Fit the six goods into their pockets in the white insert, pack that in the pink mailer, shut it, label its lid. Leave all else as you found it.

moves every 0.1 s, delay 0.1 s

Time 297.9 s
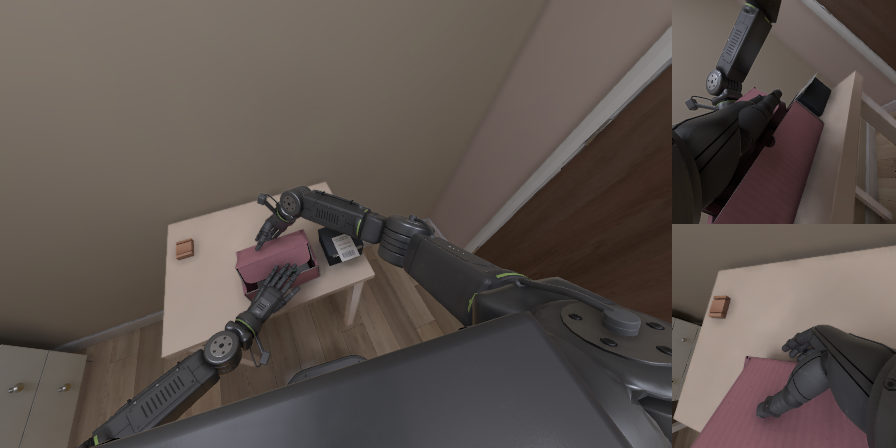C554 R447643340445554436471559575074t513496605i518583606m503583605r489583602l478584588e542594310 L469655304519583552454555430025t546413562i522380581m503371586r486379582l466393566e401603216 E485554

R504503492515500506500l497501499 L503507486480493497500l499499497
R503503493514500506500l497501499 L503508489485495498500l498499497
R502503494512501505500l497501499 L502508491491498499500l497499497
R502503495511501505500t498501500l497501499 L501504489495501500500r497501501l497500497
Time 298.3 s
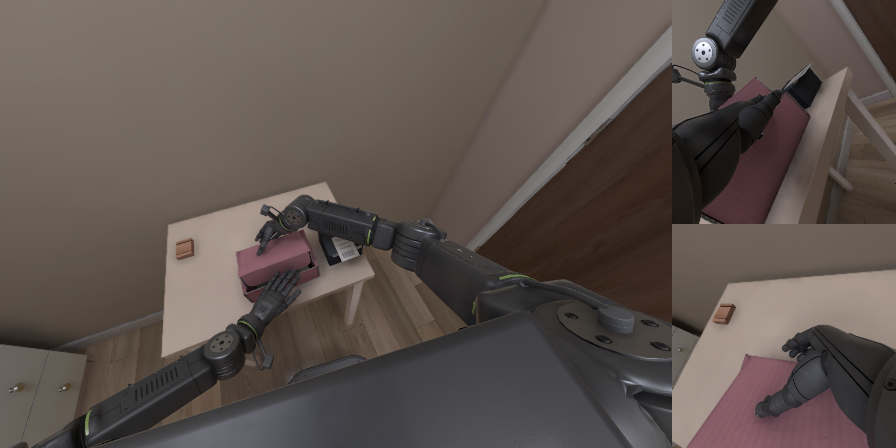C554 R447644338441560446467544584075t514496605i518583606m503583605r489583602l477584588e548596309 L469658300518590538459543419025t546413562i522380581m503371586r485381584l467393566e397599222 E485554

R502504496510501504500l497501499 L500498485496505501500r498499500l497500497
R502504497510500504500t497501500l497501499 L495489483495509502500r498499499l497499496
R501505497510500504500l497501499 L489482485494512503500r498499499l497499496
R501504498510500504500t496502500l498501498 L480476489494514504500r500498498l500501501e467453521
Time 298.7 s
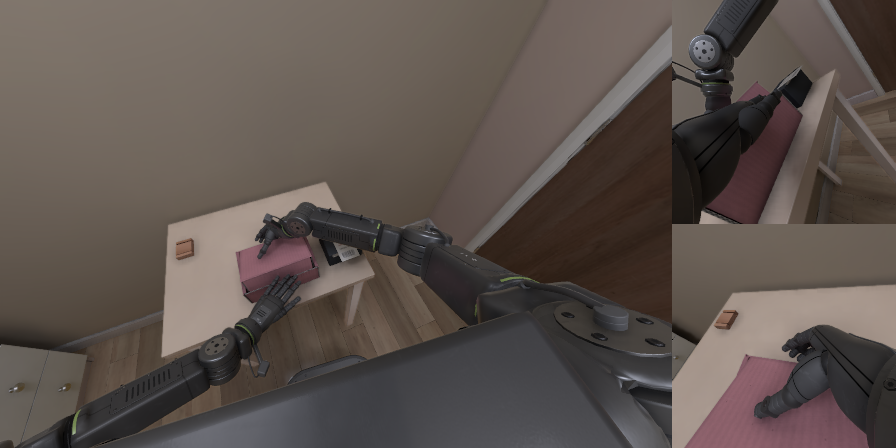C554 R447644338439562452466534588076t515494604i518583606m503583605r489583602l476583589e550598308 L469656295519592534453539421025t546413562i522380581m503371586r484381585l464393566e394596222 E485554

R501504498509500504500t495503500l498502498 L473474493493516505500r502497497l502502503e465442526
R501504498507501503500l499502498 L466475497493516505500e468433532
R501503498505501503500t495505501l499503497 L461477501493515505500r501498498l501500500e473429533
R501503499504500502500t495505501l499503497 L457483507494513504500r500498497e481434530
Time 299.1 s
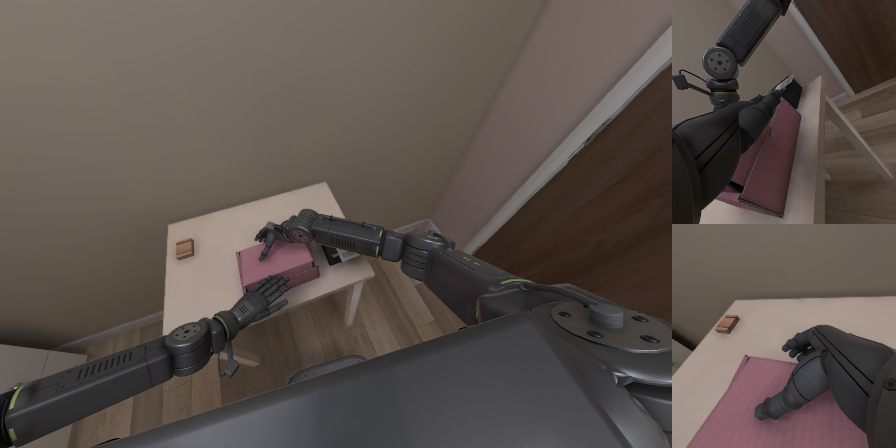C554 R447645338436564458465524590077t514494604i518583606m503583605r489583602l476582589e552600306 L460649293519595524437531428025t546413562i522380581m503371586r485379583l466396571e383580230 E485554

R501502499503500501500t495506501l499504497 L456492514494511504500l500499499
R501502500503500501500l499503497 L456499519495510504500
Rl499503497 L458502523495509504500r500499499l500499498
Rt496505500l499503497 L466506520496507503500
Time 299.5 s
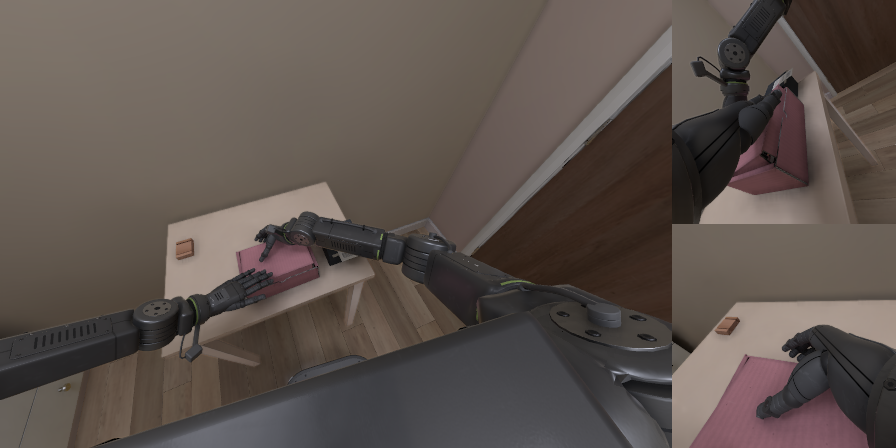C554 R447646338435565460465521591075t512495604i518583606m503583605r489583602l476584588e553601305 L446646297518597516427524436025t546413562i522380581m503371586r485379583l466396571e379562239 E485554

Rl499503498 L479512513
Rl500501500 L491516505r500498498e503513502
Rl500499500 L498517500l500499499e503518498
L501517497e503518496
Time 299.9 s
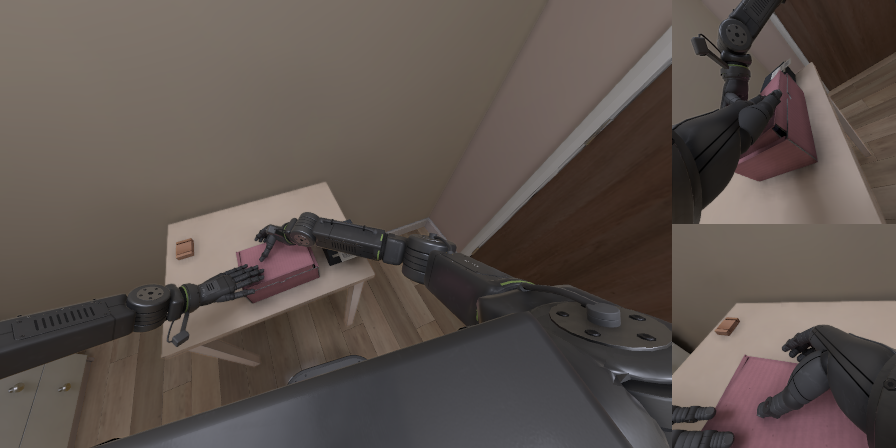C554 R447646338435565460464520591074t512496604i518583606m503583605r489583602l476584588e553601305 L439650302517598512424521439025t546413562i522380581m503371586r485378582l467397572e379560242 E485554

L502515497e503517496
L502514497l499499498e503515497
Rt502498500 L501512498
Rt503497500 L501510499
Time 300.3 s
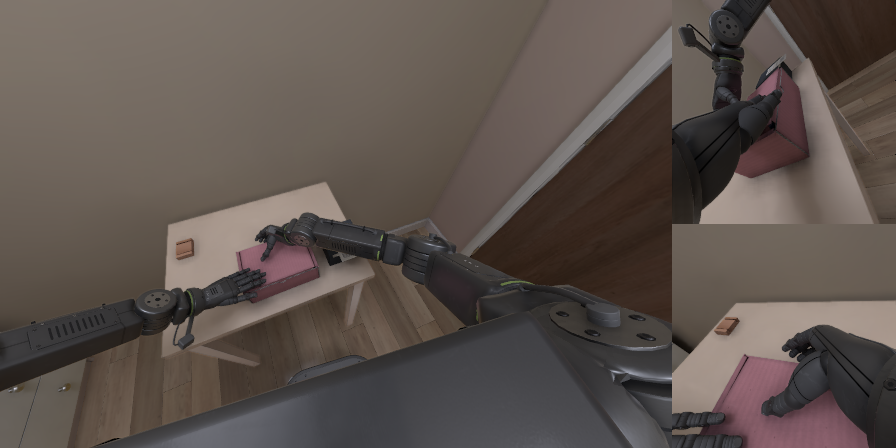C554 R447646338435565460465520591070t509500604i518583606m503583605r489583602l476583588e553602305 L439655301517598512424521439025t546413562i522379581m503370584r485378581l466396571e380565241 E485554

Rt503497500 L501508499m501502502l500499499
Rt502498500 L501507499m501502503
Lm501503503
Lr500501501l500499498
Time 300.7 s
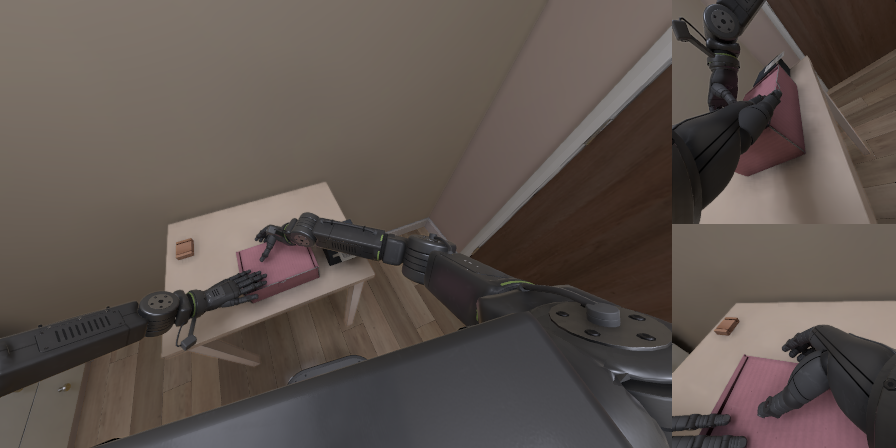C554 R447646338435565460465520591074t512496604i518583606m503583605r489583602l476583588e553602305 L439658301517598512424521439026t546413562i522379581m504369583r485377580l466396571e381568240 E485554

Lm501503503r500501501
Lm501504504
Lm501503504l500499499
R501499499 Lr500501501
